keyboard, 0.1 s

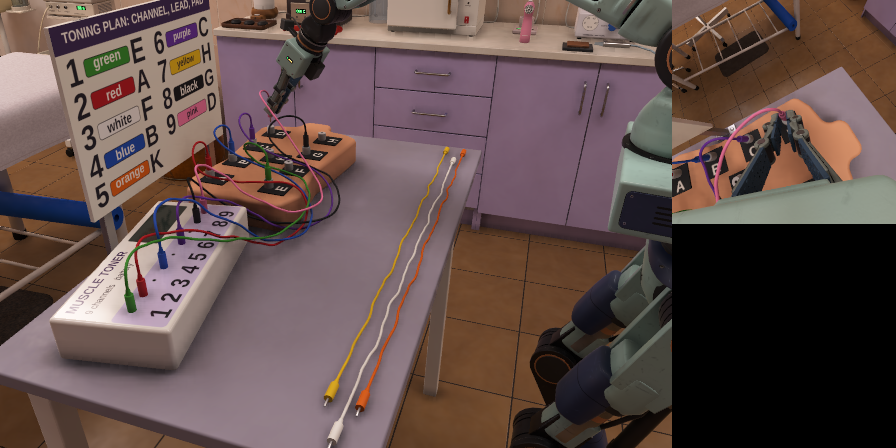R -145 417 1303, -48 83 30, 54 1 84, 11. Base. Camera 549, 0 49 87, 100 1 0

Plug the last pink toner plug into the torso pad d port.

> a1 f2 x11
